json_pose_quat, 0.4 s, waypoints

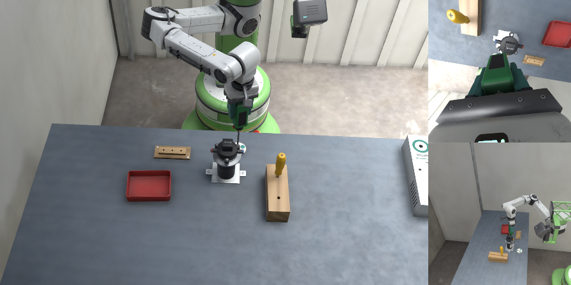R 745 1 1168, 0 0 -100, 37 -93 0, 46. Base. Camera 1807 -58 2344, -62 -1 -78, -4 100 2
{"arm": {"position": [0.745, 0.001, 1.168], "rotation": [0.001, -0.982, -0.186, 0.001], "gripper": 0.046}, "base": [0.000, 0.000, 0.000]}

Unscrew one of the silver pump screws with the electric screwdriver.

{"arm": {"position": [0.765, 0.003, 1.194], "rotation": [0.001, -0.989, -0.149, 0.001], "gripper": 0.037}}
